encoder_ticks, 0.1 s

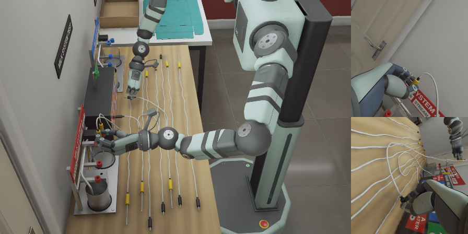R joints 101 3 -1 83 -38 1 -93, 533 -94 43, 34 -1 -94, 1 100 -1, 0, tips 13 29 104, 13 47 106, 6 37 55, -9 32 49. L joints 52 67 87 101 -50 29 -26, 601 336 255, 84 -54 0, -54 -84 -4, 7, tips 14 -31 104, 19 -51 105, 4 -50 104, -9 -37 47. Torso joints 833. Base. Camera 437 1113 1039, -6 -73 -68, -100 7 1
3194,2077,2035,2988,1615,2054,993,0,13,29,104,13,47,106,6,37,55,-9,32,49,2645,2809,3033,3192,1480,2380,1752,7,14,-31,104,19,-51,105,4,-50,104,-9,-37,47,833,0,0,2048

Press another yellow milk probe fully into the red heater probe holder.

3194,2077,2035,2989,1615,2054,992,0,15,49,96,17,27,96,5,36,55,-9,32,49,2645,2809,3033,3192,1481,2380,1752,0,15,-47,96,19,-43,102,4,-42,100,-9,-37,47,833,0,0,2048
